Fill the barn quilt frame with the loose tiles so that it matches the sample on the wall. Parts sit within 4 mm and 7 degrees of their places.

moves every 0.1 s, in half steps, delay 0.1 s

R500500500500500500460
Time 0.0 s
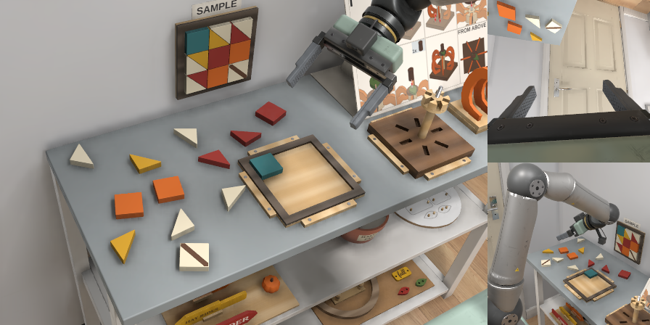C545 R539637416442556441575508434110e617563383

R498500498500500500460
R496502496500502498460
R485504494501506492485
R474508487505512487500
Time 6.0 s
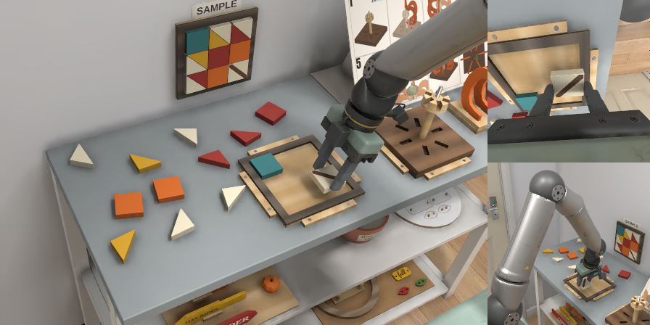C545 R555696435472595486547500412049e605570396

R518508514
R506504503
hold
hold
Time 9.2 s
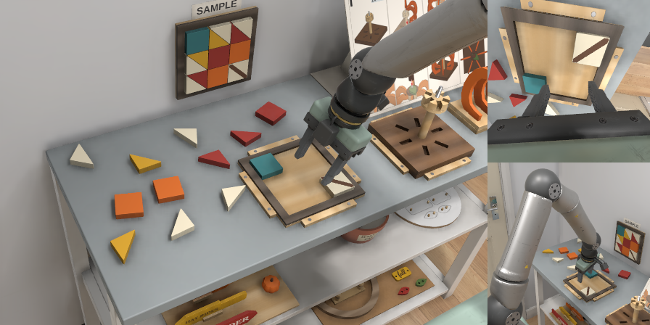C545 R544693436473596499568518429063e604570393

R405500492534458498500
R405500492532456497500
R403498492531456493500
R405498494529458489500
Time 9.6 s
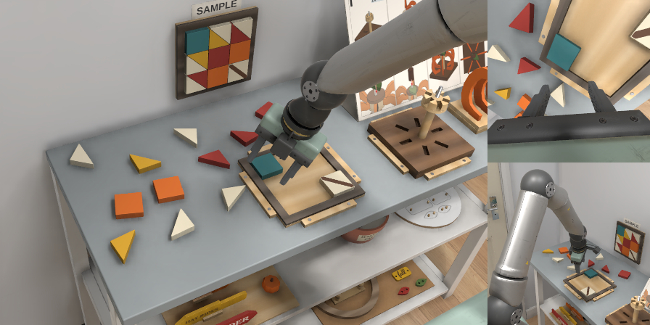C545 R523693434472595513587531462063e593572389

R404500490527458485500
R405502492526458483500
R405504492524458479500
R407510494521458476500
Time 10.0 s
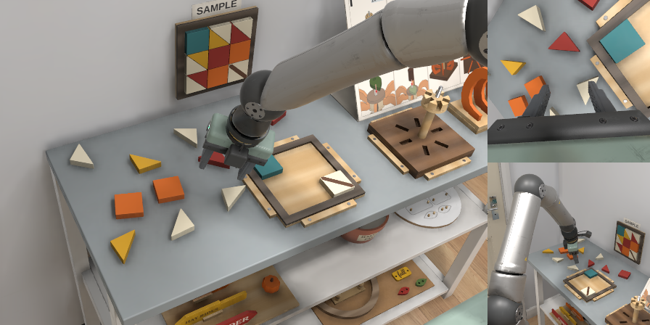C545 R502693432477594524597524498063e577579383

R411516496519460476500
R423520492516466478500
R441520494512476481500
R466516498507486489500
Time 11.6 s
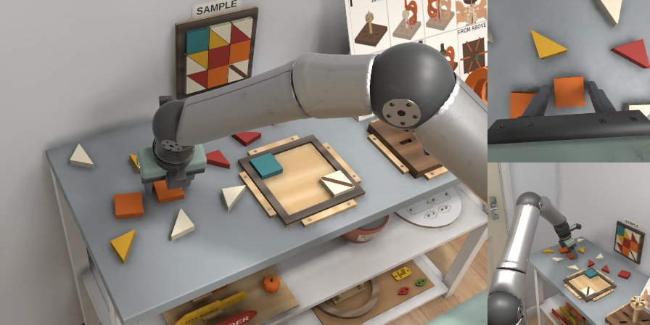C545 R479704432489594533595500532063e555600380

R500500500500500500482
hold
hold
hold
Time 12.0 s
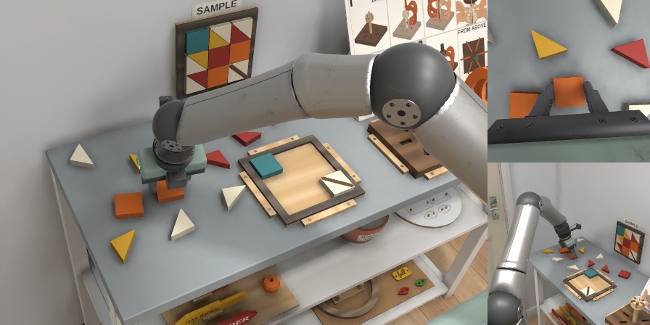C545 R479704432489594533595500532049e555600380

R500498500
R502484500500500500494e509490507
R502470500
R506460503
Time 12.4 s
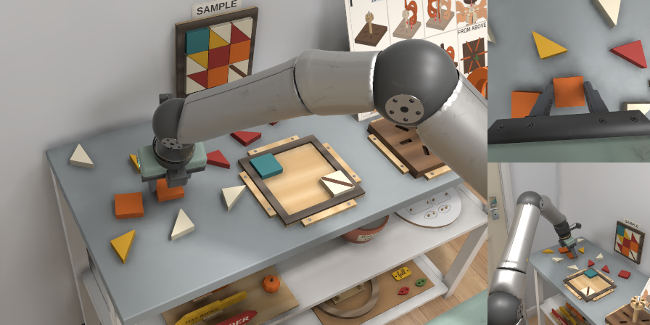C545 R480701432489594533595500532049e557598381

R513460505
R537472508500498500500
R558486514500496500500
R574496518500494500500
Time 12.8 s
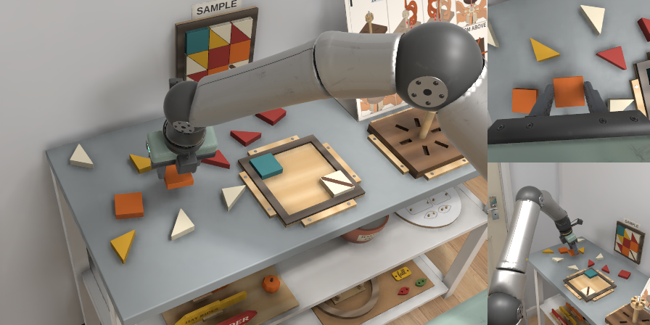C545 R487695434488594533594500534049e563591381

R585500521500494500500
R589500523500494500500
R589500521498494500500
R589500521498494498500
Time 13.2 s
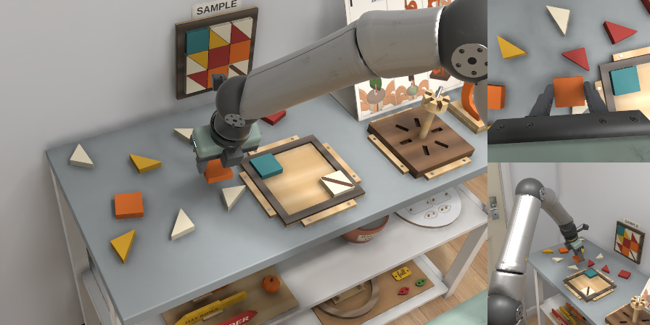C545 R504695438486594533593500538049e571584383

R591500522500494498500
R591500522500494500500
R589500523500494500500
R589500523500494500500
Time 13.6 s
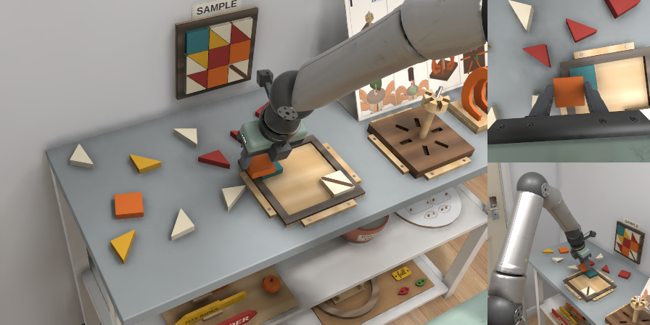C545 R524695443485594532591500542049e582577385

R589502521500494500500
R587506521500494500500
R583508521
R570508517500496498500
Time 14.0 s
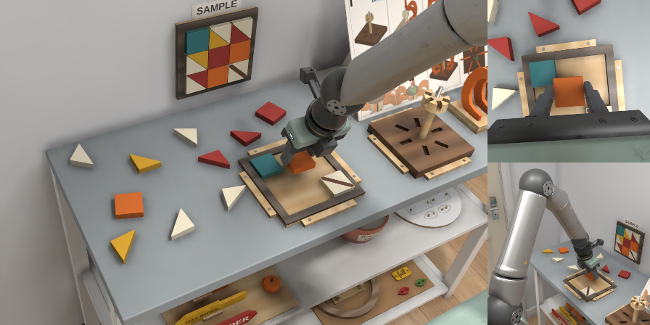C545 R545696448483594531589500547049e595571389

R554508512500496498500
R533508508500498500500
R517506504
hold
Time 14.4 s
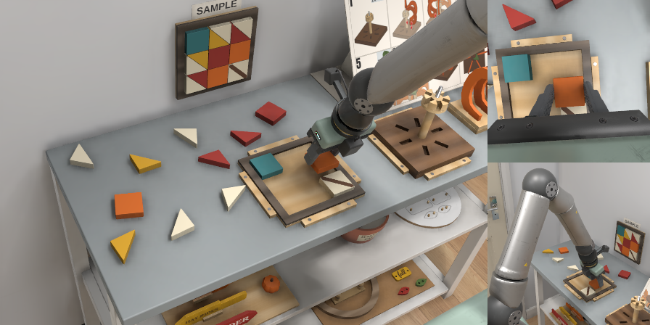C545 R553697450483594531588500548049e599570391

hold
hold
R500502502500498500500
R500506502
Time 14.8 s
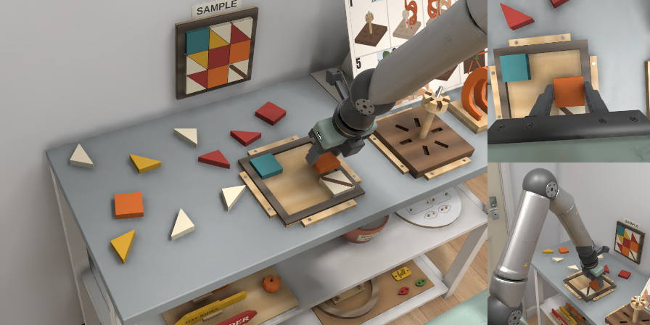C545 R553698450483594531587500549049e599570392

R498510500
R498512500
R500510500
R500510500
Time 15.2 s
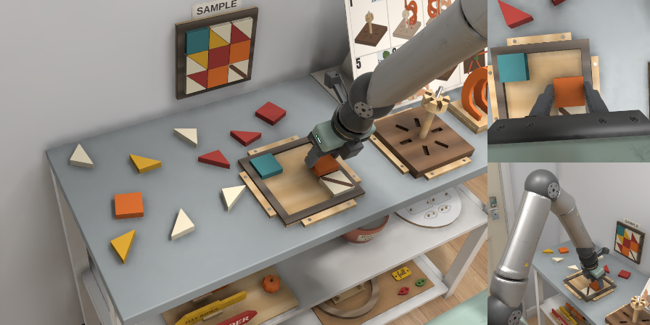C545 R553700451483594531587500549049e598571393

R502510500
R504510500
R504508498
R502506498
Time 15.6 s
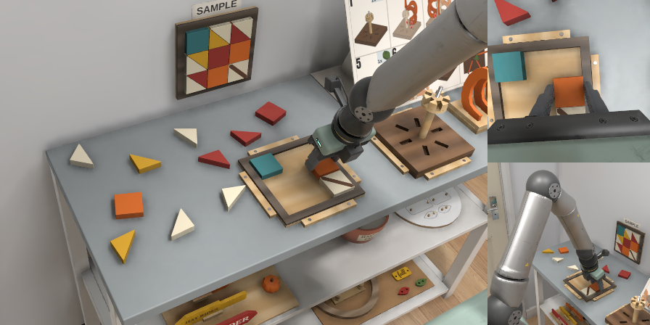C545 R554702450483594531587500549049e597572393

R502504500
hold
R500500500500498500510
R500500500500498500506
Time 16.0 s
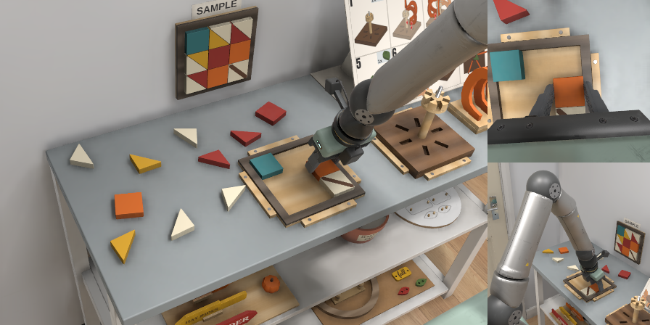C545 R554703450482594530587500550058e596572394

hold
hold
hold
hold
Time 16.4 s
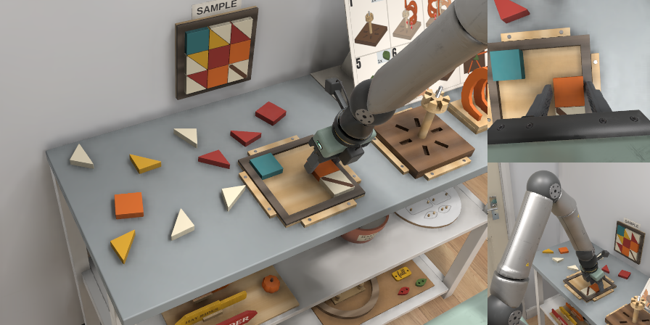C545 R554703450482594530587500550055e597572394

R500484500
R498468500
R494460503
R485462506500498500493
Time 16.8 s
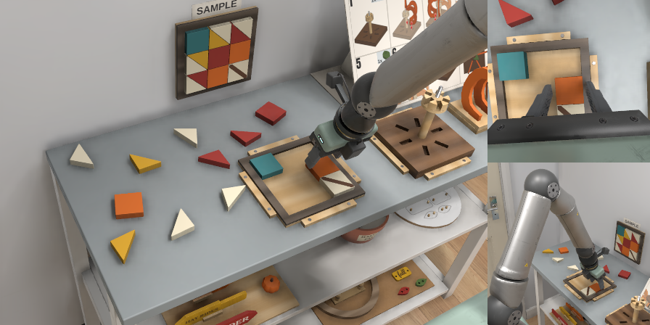C545 R554698450482594530587500550055e599571392

R465474510500494500500
R442486518500490500500
R422496525500488500500
R412500526500486500500
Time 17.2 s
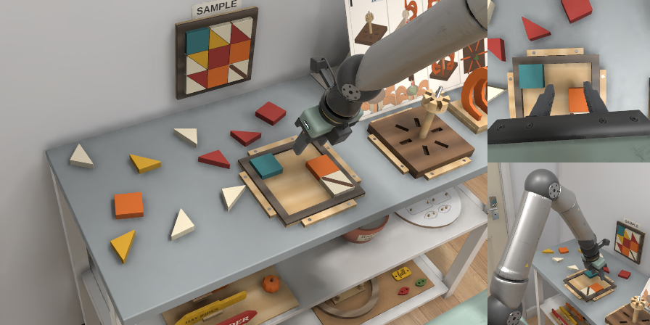C545 R542693454480594529583500555048e598572394

R406502526500486500500
R407500528500486502500
R407500528502484502500
R408500528502484502500
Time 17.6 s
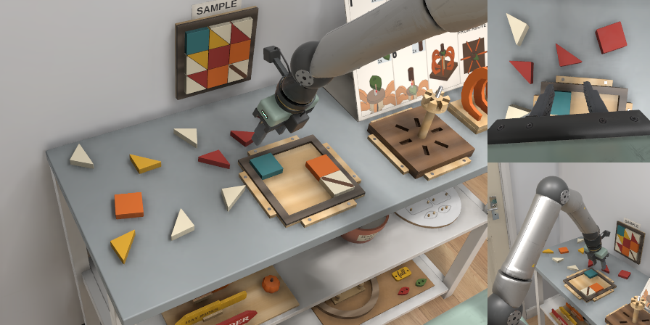C545 R524693459477594527578500563048e592578400

R406502526500486502500
R408504528500486502500
R408510528502486502500
R414514527502486502500
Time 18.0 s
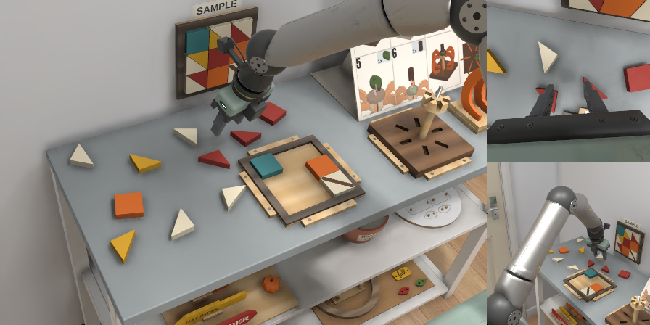C545 R501694466474593525569500572048e580591409

R426520522502488502500
R443520516500490502500
R465516510
R485510506
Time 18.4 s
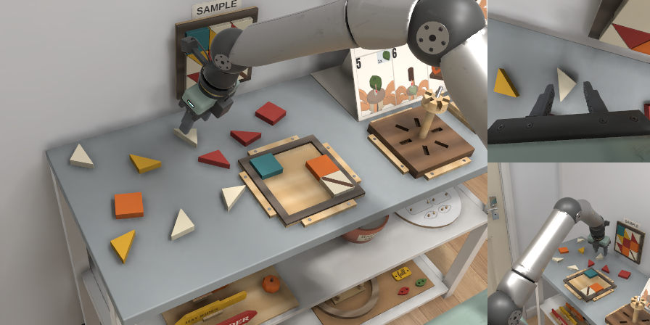C545 R488698470471593523564501577048e573602414

R494504501502498500500
hold
hold
R498514502500502502500
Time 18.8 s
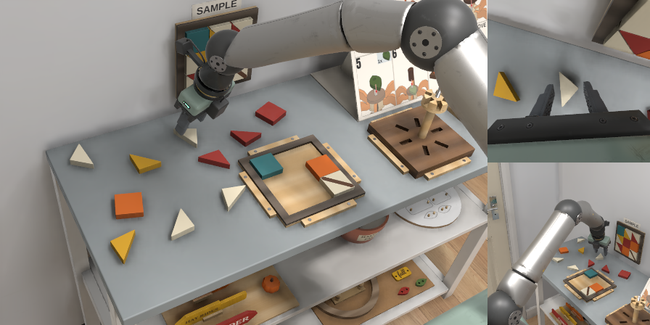C545 R487699470471593523563500578048e573603414

R496526504
R496528504
R498518504
R500510502
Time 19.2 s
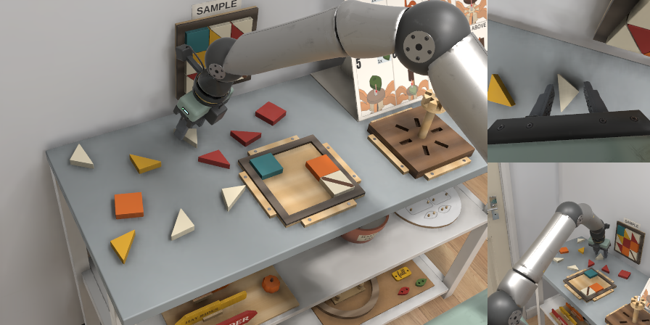C545 R487704471471593523564501577048e571605415

hold
hold
R502500498
R504500498500500498482
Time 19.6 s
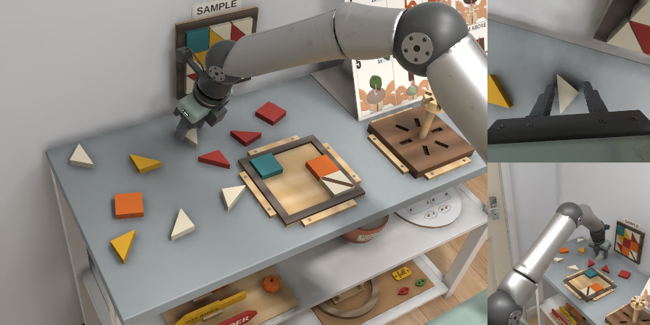C545 R487704471471593523564500577048e571606415

hold
R500500500500500500500
hold
R500496498500500500494
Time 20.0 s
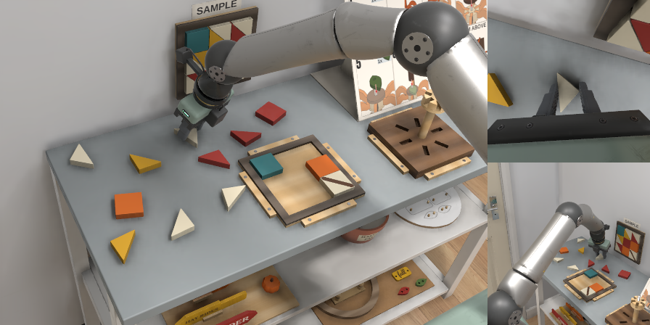C545 R487704470471593523564500577034e571606415

R500484500
R502470500
R506460499500498500500e520478500
R516460496500496500500
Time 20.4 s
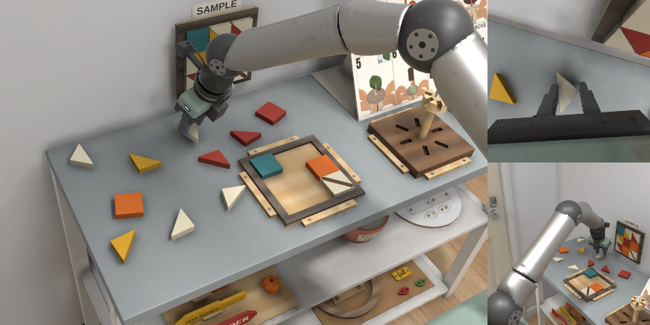C545 R487700470471593523563500577034e572604414

R539472490500490500500
R564488481500484500500
R584496479500480500500
R594498476498478500500
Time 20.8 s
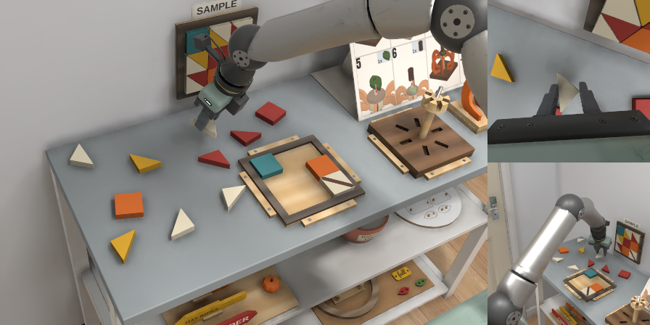C545 R500695467469593521554500584034e584592415

R600500475498476500500
R600502475500476500500
R598506475500476498500
R594508476498478498500
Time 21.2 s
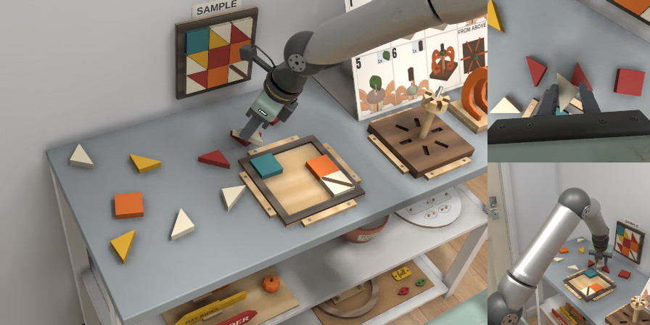C545 R522695462466593515538499592034e602583416

R580510481498482500500
R561510485498484500500
R537508490
R518506496500496500500
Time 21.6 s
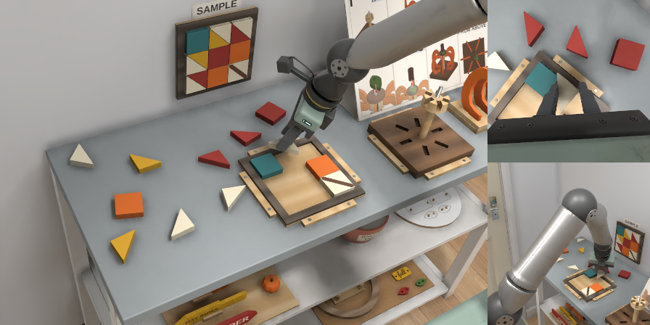C545 R536697458464593510528500596034e614581418

R506504497
hold
hold
hold
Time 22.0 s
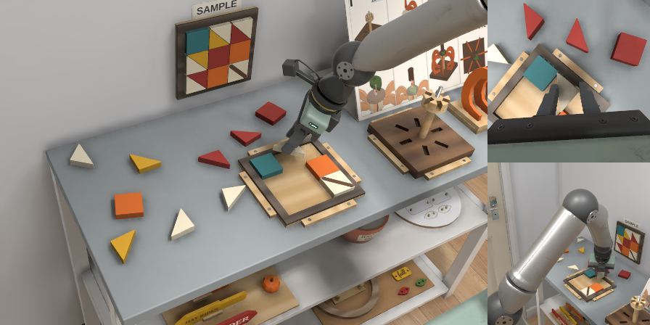C545 R537697458464593510527500596034e615581418

R500502500
R500506502498498498500
R500510502
R500512500
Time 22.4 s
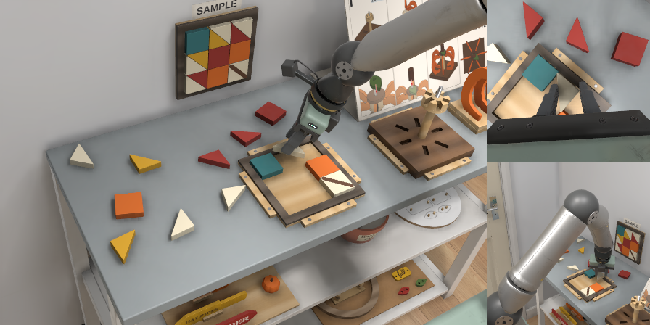C545 R537698458464593509526501596034e615582419

R500512498
R500512500
R500510502
R500510502
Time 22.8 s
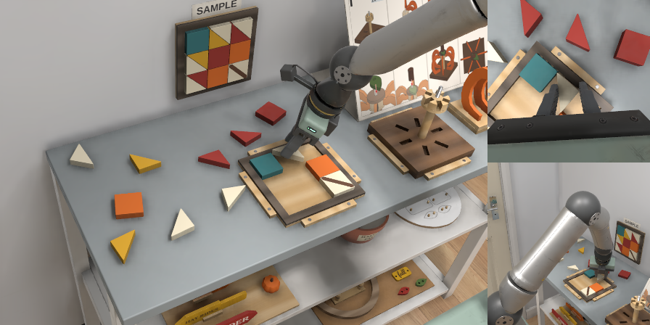C545 R537701458465593509526501596034e614583420

R500508502
R500506502
hold
hold
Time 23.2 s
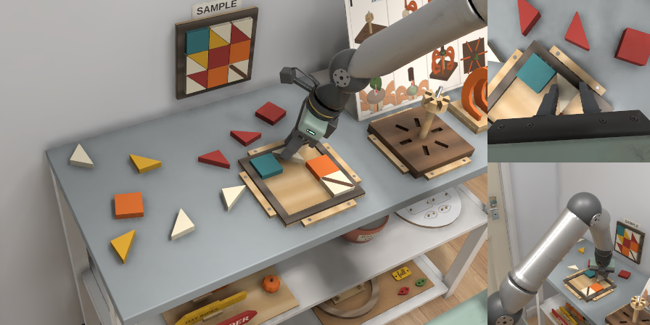C545 R537703459465593509526501596034e613584421

R500500500500500500510
R500500500500500500506
hold
hold
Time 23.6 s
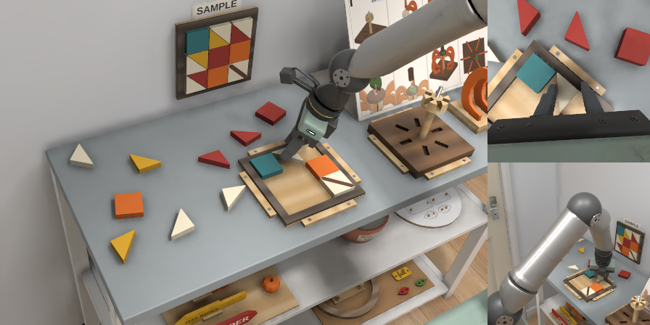C545 R537703459465593509526501596040e613584421

hold
hold
R500484500
R498468500
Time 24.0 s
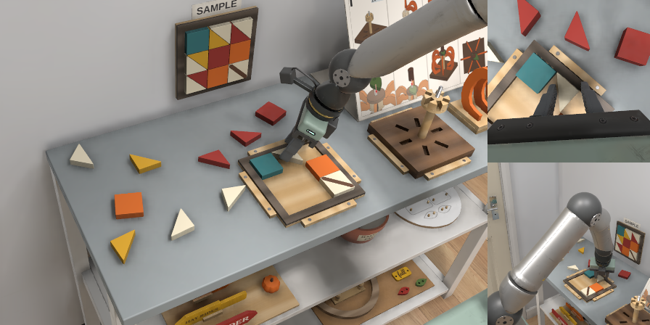C545 R537702459465593509526501596040e613584421

R494460501
R484462498500500500508
R461472496
R439486493500500498500
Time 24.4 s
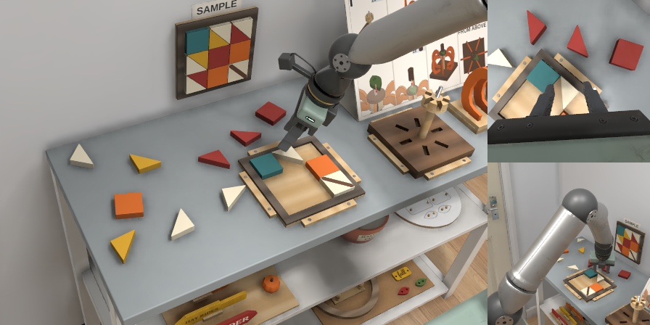C545 R534694458465593509527501596048e615581418

R421498491
R410502488500498498500
R408508490500498498500
R412514489
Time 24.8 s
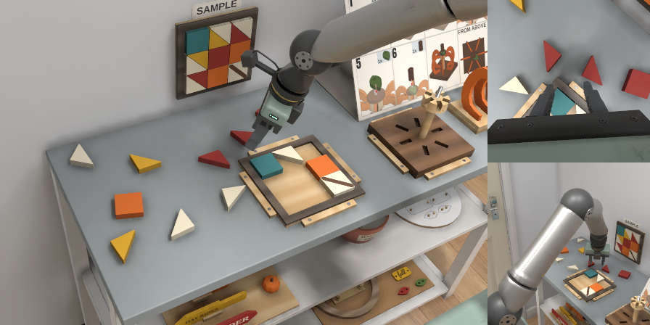C545 R516693456466594508526501597048e603584417

R426518490502500498500
R445522494
R465520496500500500500
R484514500
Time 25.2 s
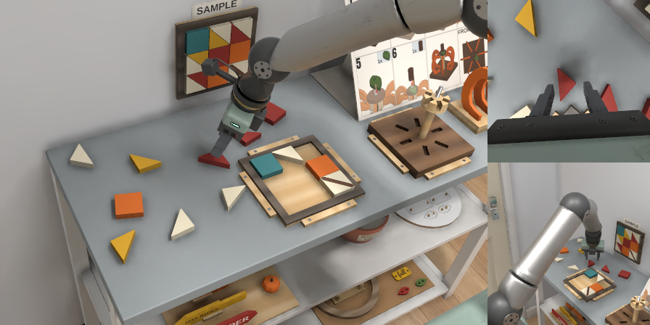C545 R502698454467594509526500597048e590591418

R494506499
hold
hold
R498512502
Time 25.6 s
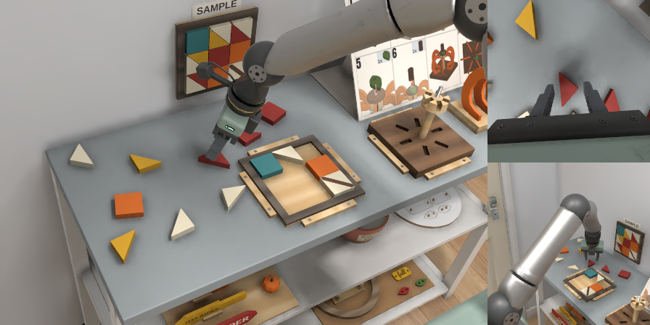C545 R501699454467594508525500597048e588593418

R496524502500498500500
R496526500
R498518500
R500510500
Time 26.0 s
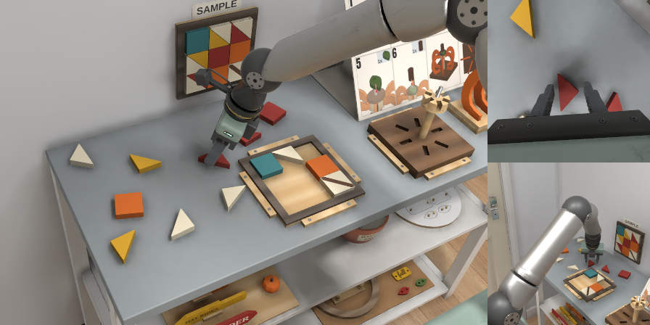C545 R500703454467594508525500597048e587595419

Re505504506
hold
hold
R498500500500500500482
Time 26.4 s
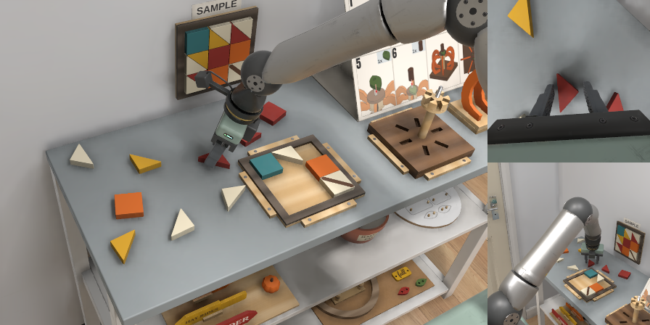C545 R500704454467594508525500597048e587596420

R500500500
hold
hold
R500496500
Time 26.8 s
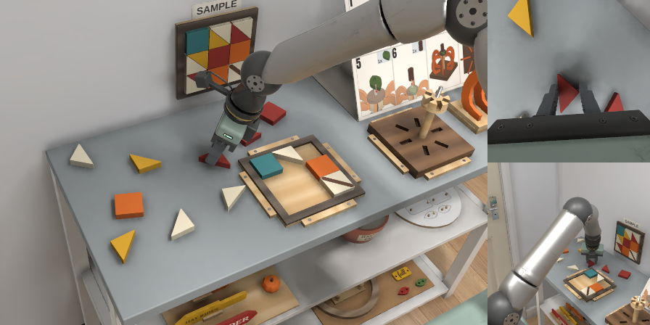C545 R500704454467594508525500597034e587596420

R500484500500500500494
R500470500
R504460498
R513458491
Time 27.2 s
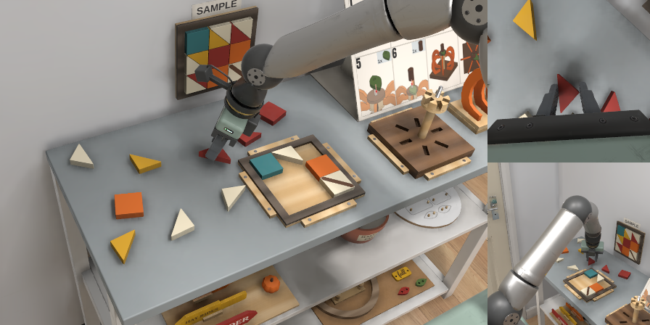C545 R500700454467594508525500597034e588595419

R530472481
R549488469500502500500
R564496461
R573498454
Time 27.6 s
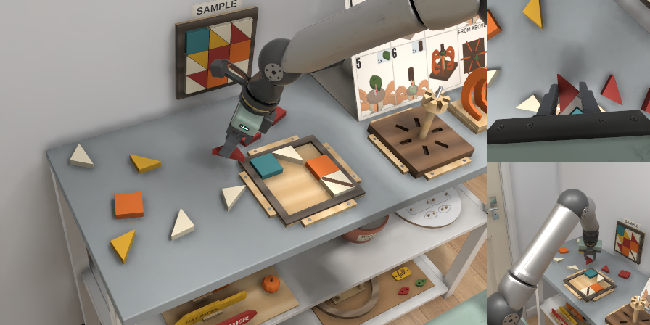C545 R510695448467594509526500597034e596585414

R575500454
R575502452500502500500
R575506452
R572508456
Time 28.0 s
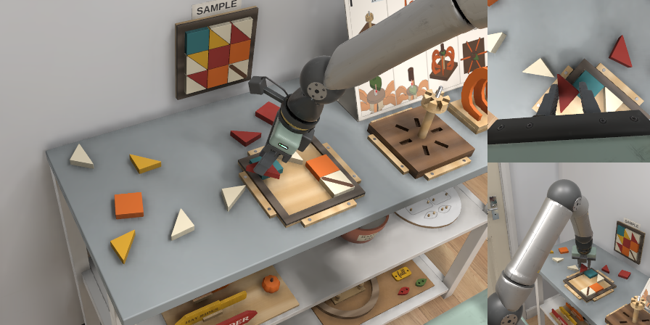C545 R525695439467594510527500596034e603578408

R560510463
R547512471
R528510483498502498500
R513506491
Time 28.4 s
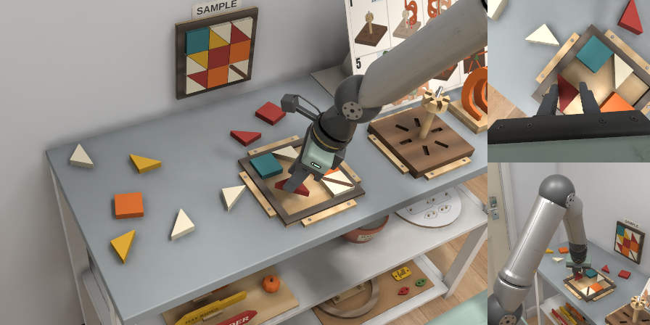C545 R537697431467594509527500596034e609572403

hold
R502500500
hold
hold
